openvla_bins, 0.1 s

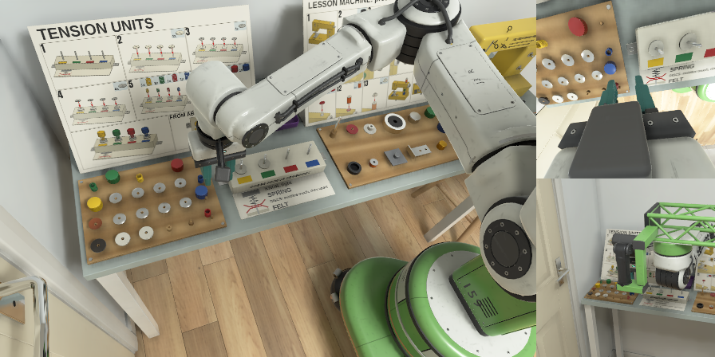R -103 -8 736, -11 54 83, 93 -23 28, 34. Base. Camera 704, 12 -54 -83

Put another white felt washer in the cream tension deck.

113 137 120 128 128 128 92 128 128 128
